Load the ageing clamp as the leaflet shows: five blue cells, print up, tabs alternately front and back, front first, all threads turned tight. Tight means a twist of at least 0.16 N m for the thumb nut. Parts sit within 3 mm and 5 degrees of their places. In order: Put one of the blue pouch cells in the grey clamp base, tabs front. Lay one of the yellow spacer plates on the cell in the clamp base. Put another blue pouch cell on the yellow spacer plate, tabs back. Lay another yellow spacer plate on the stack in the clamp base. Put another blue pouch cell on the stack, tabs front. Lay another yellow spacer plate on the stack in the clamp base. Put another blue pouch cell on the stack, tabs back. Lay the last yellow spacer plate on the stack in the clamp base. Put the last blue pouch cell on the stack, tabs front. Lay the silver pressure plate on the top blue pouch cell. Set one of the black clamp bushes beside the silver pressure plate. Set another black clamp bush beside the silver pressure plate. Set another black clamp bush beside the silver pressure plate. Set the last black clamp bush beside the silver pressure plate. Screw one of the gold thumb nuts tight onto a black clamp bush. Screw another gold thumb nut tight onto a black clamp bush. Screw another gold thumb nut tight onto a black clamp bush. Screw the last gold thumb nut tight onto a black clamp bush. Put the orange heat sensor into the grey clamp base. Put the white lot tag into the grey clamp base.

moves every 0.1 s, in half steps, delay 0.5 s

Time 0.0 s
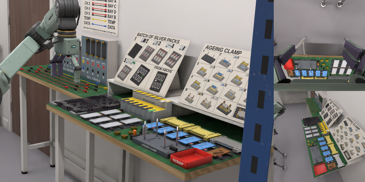C513 R443587641500600500436500577120e404560715

hold
B501498500
B504494500
B508489500
B512483500
B515477500
B519471500
B522467500
B525464500
B526461500
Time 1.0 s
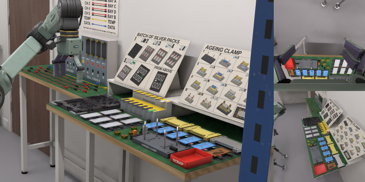C513 R447587640500600500436500577120e407560715

B528458499
B529456499
B530455500
B530455500
B530456500
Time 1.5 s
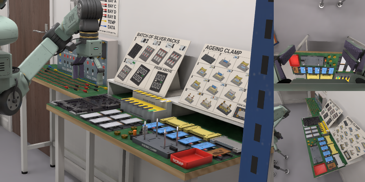C513 R465587635500600500436500577120e424560710

B529457500
B526461500
B524464500
B522467500
B519472500
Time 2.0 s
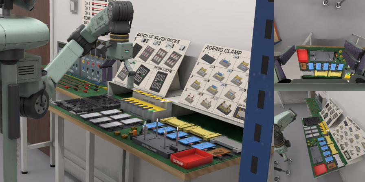C513 R494587626500600500436500577120e455560700

B516477500
B512483500
B508488500
hold
hold
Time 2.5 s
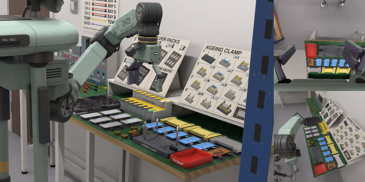C513 R515587620500600500436500577120e476560694

hold
hold
hold
hold
hold
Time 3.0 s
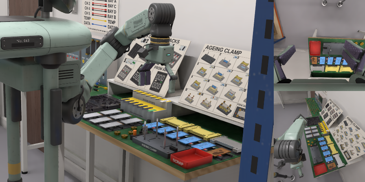C513 R521587618500600500436500577120e482560692

R502508529500500500460
R502518562500500500460
R503526595500500500460
R503532611500502500460e434546555
R505534617500502500460e409524546
R505536619502500499460e400514537
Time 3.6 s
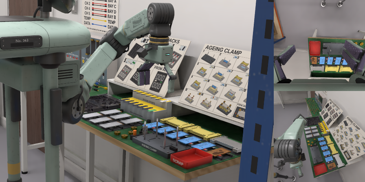C513 R521587618500600500436500577120e482560692

R505538619502500499465e402508527
R505538617e416514521
R505538617e421510513
R503540619e433516512
R503542619502502499500e442516509
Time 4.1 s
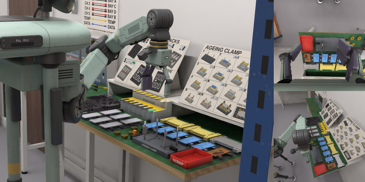C513 R522594641500600499437500578091e468570704

R505544617e449510503
R506546614e462514504
R506546612e475528509
R506550612502502499500e478514504
R506554614e482508501
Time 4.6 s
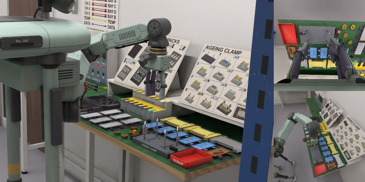C513 R523604672500600500437500578056e447573710

R505556611e491518505
R506562606e499534511
R505570594e503538512
R505568573
R504558546
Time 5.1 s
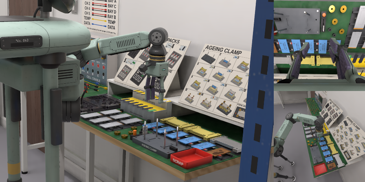C513 R524618704500600499439500579056e437579711

R504540522502502499500
R504522505
hold
hold
hold
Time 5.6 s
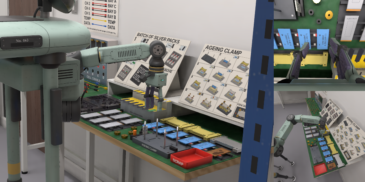C513 R525634728500600499439500579056e437588714

R500520500
R498540501
R499552502
R501548502
R500536500
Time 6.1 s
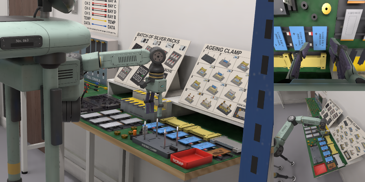C513 R525638729500600500439500579056e437589714

R500524500
hold
hold
R500500500
R500500500500500500485
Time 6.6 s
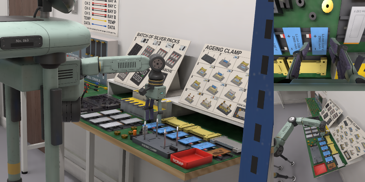C513 R525647729500600500439500579056e436593715

hold
hold
hold
hold
hold
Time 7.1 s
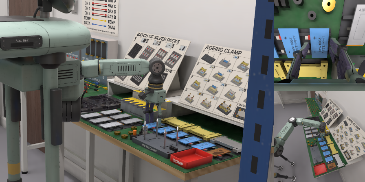C513 R525650729500600500439500579055e436595715

R500500500500500500491
hold
hold
hold
hold
R499474496500478500500
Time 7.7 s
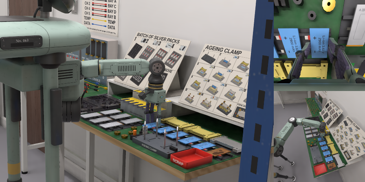C513 R525650729500600500439500579047e436595715

R500448492500452500500
R500428484500422500500
R501428475500398500500
R503430466500384500500
R504438460500384500500
R504444453499382498500
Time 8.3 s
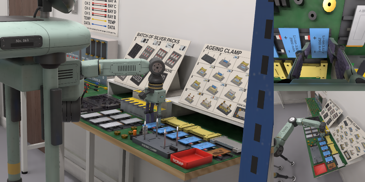C513 R525647729500600500431500573047e436592715

R503452451498382499500
R503458451498384501500
R505460449498384501500e504456482
R504464447500384500500e500464484
R502468446498384501500e504482491
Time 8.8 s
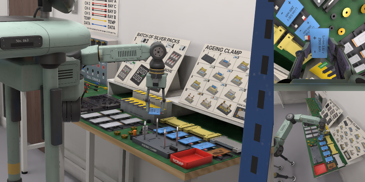C513 R526631722500600501400500498047e436580712

R504472445498386501500e506482490
R506474445498386501500e509486494
R505478443500388500500e508478490
R505480441500388500500e509484494
R505484441500388500500e512494497
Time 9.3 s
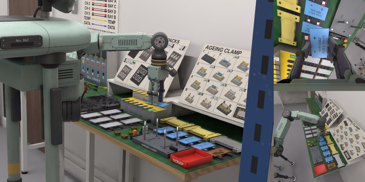C513 R526620709500600501451501413047e436568707

R505490441498390501500e511486493
R504496439498390501500e512484491
R504502437500390500500e515488494
R505512434500388500500e520508505
R507526440498392501500e523514508
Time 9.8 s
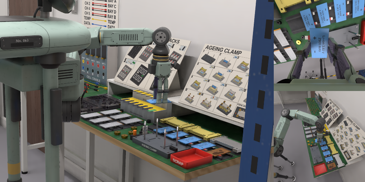C513 R527613694500600500547500412047e438563705

R504540447498394501500e521514509
R502564460498404501500e522534519
R501586473499420498500e521562532
R503600487499450498500e517568533
R501604496e513556524
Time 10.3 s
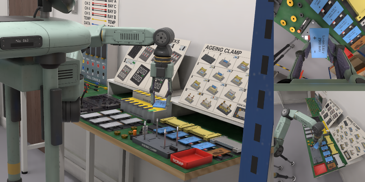C513 R529613678500600501599500490047e442561703

R499584498500496500500
R500556500
R500528500
hold
hold
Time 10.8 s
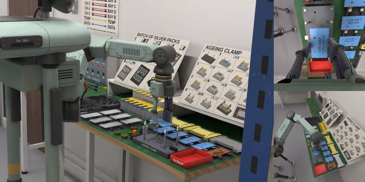C513 R529631669500600500580500560047e448571709

hold
hold
R501510502
R501518502
R502520499
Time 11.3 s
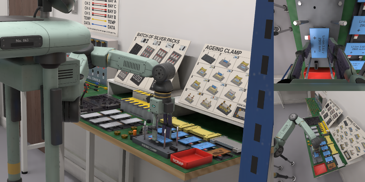C513 R529644669500600500579500561047e449577711

R502512499
hold
hold
hold
R500500500500500500510
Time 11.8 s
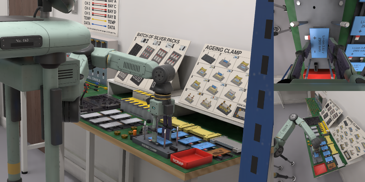C513 R529647669500600500579500561047e450578711

R500500500500500500508
hold
hold
hold
hold
R500470500
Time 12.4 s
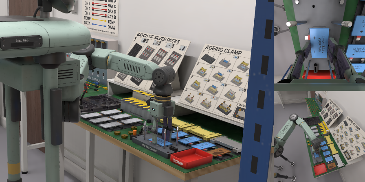C513 R530647669500600500579500561048e450578711

R501436502500506500507
R504408515500534500500
R509400533500568500500e498498499
R518412557500596500500e506520507
R525436576501610502500e513534511
R529462590501614502500
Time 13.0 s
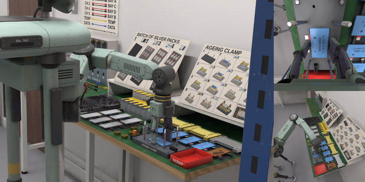C513 R530644669500600500579500561055e449576710

R530478594500616500500
R530492594502616499500
R529502590502614499500
R529510590502614499500
R527516590502614499500
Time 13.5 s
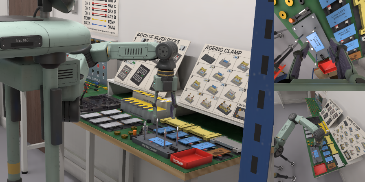C513 R533624680501600500600499505056e449578711

R526522588502614499500
R527530586502610499500e523516500
R527540586504610499500e522504498
R526546586503610497500e520508499
R523556577501602498500e518504497
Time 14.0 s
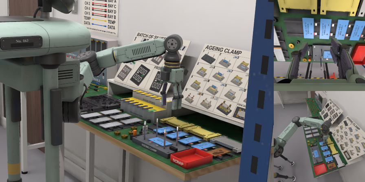C513 R541622705500600499548499412062e456589713

R521568569502596499500e522512498
R515564548502570499500e516518500
R508552523502540499500
R503530510502518499500
hold
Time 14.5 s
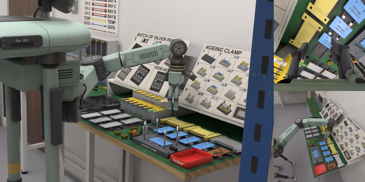C513 R547629725500600499463499407062e460591713

hold
R500502500
hold
hold
R505516503
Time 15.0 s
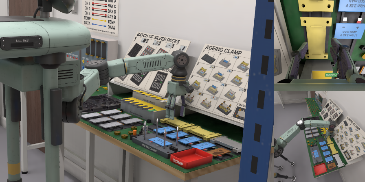C513 R550642735499600499421499438062e464595713

R510532506
R509534504
R504522501
R500508500
hold
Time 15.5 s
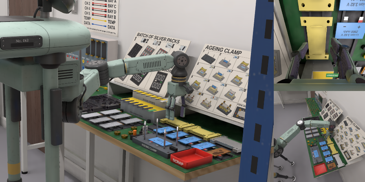C513 R550643735500600500421500439062e464595713

hold
R500500500499500498486
hold
R500500500500500500500
hold
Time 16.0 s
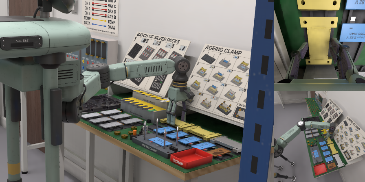C513 R551649736500600500421500439062e465598713

hold
hold
hold
R500500500500500500490
hold
hold
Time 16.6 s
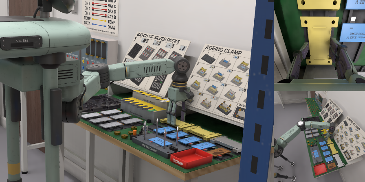C513 R551649736500600500421500439055e465598713

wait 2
R498480492
R493456481
R483436453
R475430424
R470438405e460450498
R466444397e461442494
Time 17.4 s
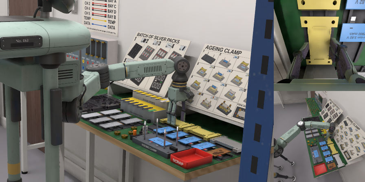C513 R551648736500600500421500439055e464598713

R465452394
R464458392
R463464388
R463468388
R463474388
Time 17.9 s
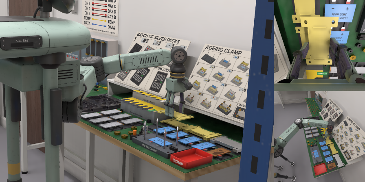C513 R546633719501600501421501439055e456586713

R463482386
R465496395
R472510412
R482524441
R490528470
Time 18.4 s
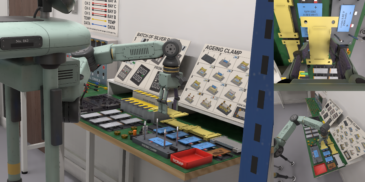C513 R538624694501600501421501439055e450580712

R497518490
R499508496
hold
hold
R501512502
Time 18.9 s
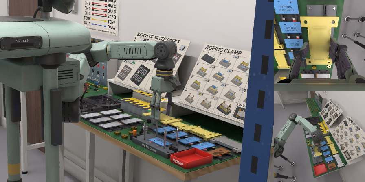C513 R530624670500600501421501439055e450577711

R500522500
R500528500
R500530500
R500540500
R500548500
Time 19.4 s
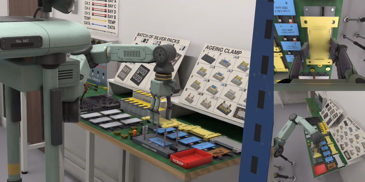C513 R529627669500600500421500439055e450578711

R500558500
R500558500
R500544500
R500526500
R500510500
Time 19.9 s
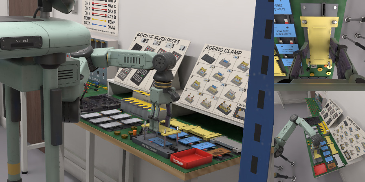C513 R529636669500600500421500439055e450581712

hold
hold
R500502500500500500510
R500502500500500500508
hold
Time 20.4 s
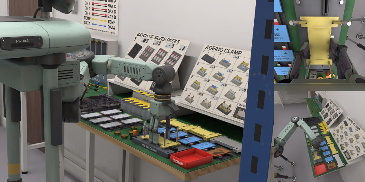C513 R529647669500600500421500439055e450586714

hold
hold
hold
R500466500
R500430500500502500493
R500396506500512500500
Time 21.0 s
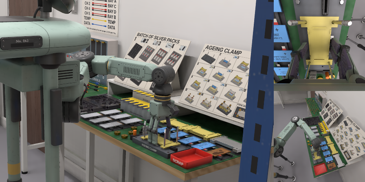C513 R529647669500600500421500439063e450587714

R503386520501526502500
R509404558501556502500
R516440595500584500500
R519486617500600500500
R519516623500606500500
R520546619502608499500
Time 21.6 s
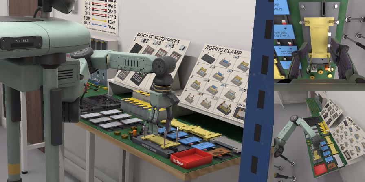C513 R529635670500600500419500441057e450582712

R516566614502608499500
R515580591502598501500e489526505
R511586570502582499500e485492500
R506574546504558499500e485492500
R502556522504532499500
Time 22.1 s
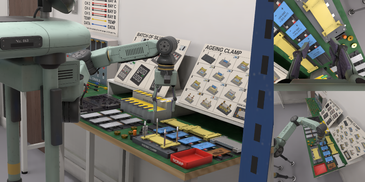C513 R533622692500600499400500508056e449587714

R500532508502512499500
hold
hold
hold
R500514500500502500500
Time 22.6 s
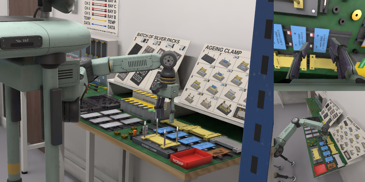C513 R537642714500600499436500577056e447595715

R500528500
R500528500
R500518500
R499510498
hold
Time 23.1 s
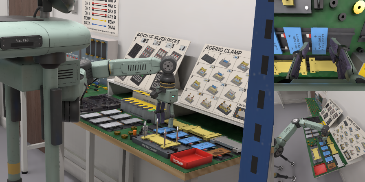C513 R536646714500600500439500579056e447596715

hold
R500500500500500500485
hold
hold
hold
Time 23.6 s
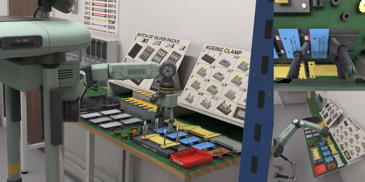C513 R536650714500600500439500579056e447598716

hold
hold
hold
R500500500500500500492
hold
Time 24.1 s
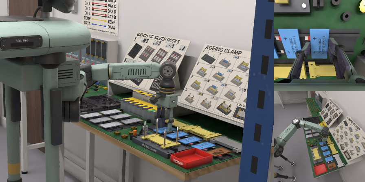C513 R536650714500600500439500579047e447598716

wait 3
R500480500
R501456496500498500500
R498426486500490500500
R497406472500478500500
R494398454500454500500
R491400436500430500500
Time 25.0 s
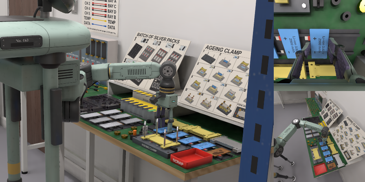C513 R536650714500600500439500579047e447598716

R487410423500414500500
R485422413498406501500
R485436398498400501500
R483458393498402501500
R483494391498406501500e506466484
